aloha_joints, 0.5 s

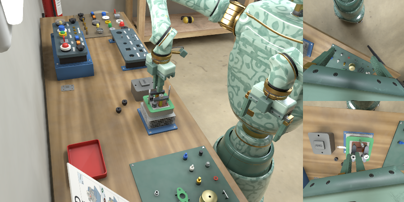R joints 124 45 -120 113 -103 89 -145, 448 -218 149, -1 -1 -100, 0 100 -1, 13. L joints 131 39 -110 132 137 -89 112, 339 138 198, 0 -1 -100, 0 100 -1, 110. Torso joints 317. Base. Camera 957 371 740, -48 -59 -65, -80 59 6
[2.290, 0.683, -1.922, 2.308, 2.387, -1.550, 1.954, 1.00, 2.171, 0.786, -2.087, 1.967, -1.792, 1.558, -2.536, 0.12, 0.317, 0.000, 0.000, 0.000]

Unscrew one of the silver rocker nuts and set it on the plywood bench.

[2.290, 0.683, -1.922, 2.309, 2.387, -1.550, 1.954, 1.00, 2.196, 0.786, -2.077, 1.963, -1.776, 1.585, -2.550, 0.00, 0.317, 0.000, 0.000, 0.000]
